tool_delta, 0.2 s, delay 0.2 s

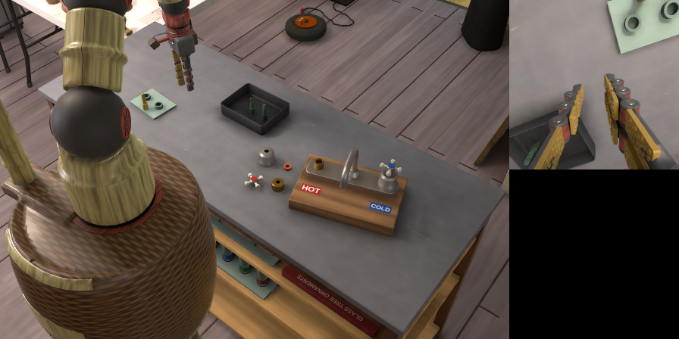R -248 1051 1397, 1 100 0, -47 0 88, 28. Base. Camera 1178, -3 72 69, 100 4 0

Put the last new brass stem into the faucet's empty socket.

R600564506500500434500 B500500500
